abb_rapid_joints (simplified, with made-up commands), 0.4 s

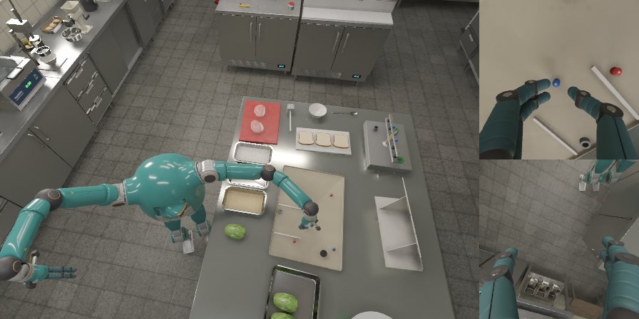R joints -3 147 14 63 -37 106 85, 385 -456 444, 0 0 -100, 0 100 0, 126, tips 0 -75 146, 12 74 147, -12 74 147. L joints 26 81 -2 62 -106 90 -98, 394 701 61, 7 9 -99, 21 -98 -7, 26, tips 0 22 145, 12 -21 146, -12 -21 147. Torso joints 470. Base. Camera 750 228 1540, -52 13 -85, 29 96 -3
T_ROB_R: MoveAbsJ [-2.6,146.8,13.8,62.9,-36.6,105.9,85.0], v10, fine, tool0;
T_ROB_R: g_MoveTo 126.1;
T_ROB_R: Set_thumb [0.0,-74.9,145.6];
T_ROB_R: Set_index [11.5,73.6,146.7];
T_ROB_R: Set_middle [-11.5,73.6,146.7];
T_ROB_L: MoveAbsJ [25.7,80.9,-2.3,62.2,-106.4,90.0,-98.0], v10, fine, tool0;
T_ROB_L: g_MoveTo 26.1;
T_ROB_L: Set_thumb [0.0,22.0,145.2];
T_ROB_L: Set_index [11.5,-21.2,146.4];
T_ROB_L: Set_middle [-11.5,-21.2,146.6];
Set_torso [469.6];
Set_base [0.0,0.0,0.0];

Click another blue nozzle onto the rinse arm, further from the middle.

T_ROB_L: MoveAbsJ [33.7,79.1,-7.4,55.0,-107.9,94.3,-102.2], v80, fine, tool0;
T_ROB_L: g_MoveTo 26.2;
T_ROB_L: Set_thumb [0.0,22.2,145.2];
T_ROB_L: Set_index [11.5,-21.5,146.5];
T_ROB_L: Set_middle [-11.5,-20.9,146.8];
